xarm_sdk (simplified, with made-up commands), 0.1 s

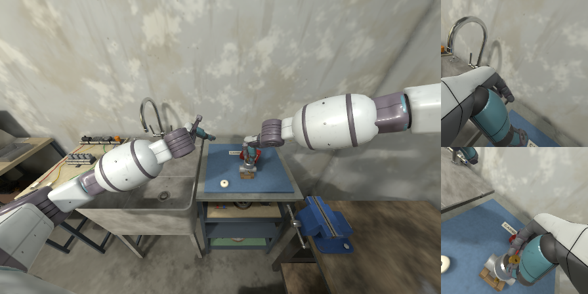R 731 2 141, 0 -1 -100, 92 40 -1, 16, tips 22 40 152, 33 74 154, 9 79 154. L 735 226 253, 68 -46 -57, -56 -83 0, 44, tips 22 -14 153, 22 -101 154, 8 -54 93. Camera 161 19 655, 76 18 -62, 23 -97 0
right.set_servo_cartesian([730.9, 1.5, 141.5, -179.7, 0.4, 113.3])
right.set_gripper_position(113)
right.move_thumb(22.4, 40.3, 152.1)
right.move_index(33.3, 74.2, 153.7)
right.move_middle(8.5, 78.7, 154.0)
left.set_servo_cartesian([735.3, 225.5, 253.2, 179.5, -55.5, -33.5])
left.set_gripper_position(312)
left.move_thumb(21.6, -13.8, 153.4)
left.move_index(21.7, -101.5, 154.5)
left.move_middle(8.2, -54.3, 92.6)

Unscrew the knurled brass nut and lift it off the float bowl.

right.set_servo_cartesian([732.0, 1.6, 141.1, -179.9, -0.5, 126.8])
right.set_gripper_position(9)
right.move_thumb(21.4, 53.2, 148.2)
right.move_index(32.2, 68.6, 152.0)
right.move_middle(8.7, 72.7, 151.6)
left.set_servo_cartesian([735.9, 226.0, 252.8, 179.5, -55.4, -33.4])
left.set_gripper_position(316)
left.move_thumb(21.7, -13.4, 153.4)
left.move_index(21.6, -101.5, 154.6)
left.move_middle(8.2, -55.0, 93.2)
